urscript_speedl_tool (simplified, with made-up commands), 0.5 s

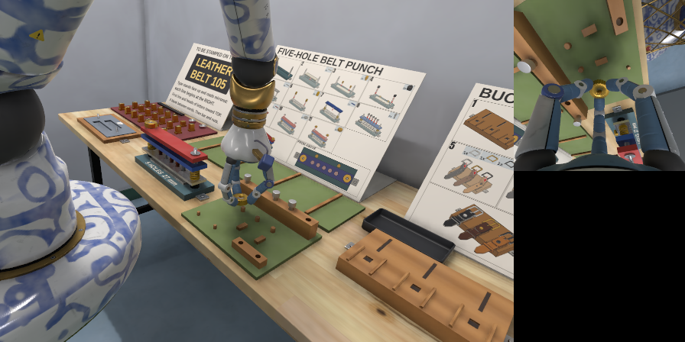R 2 324 541, -1 100 0, -99 -1 14, 23, tips 0 -19 145, 16 10 145, -18 10 146. Base. Camera 386, 4 44 90, 99 -10 0

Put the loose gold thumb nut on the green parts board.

speedl(in_tool([0.001, -0.001, 0.017, 0.00, 0.00, 0.10]), a=5)
rq_move(240)
set_thumb([0.000, -0.013, 0.008])
set_index([0.015, 0.009, 0.012])
set_middle([-0.015, 0.009, 0.014])
set_base([0.000, 0.000, 0.000])
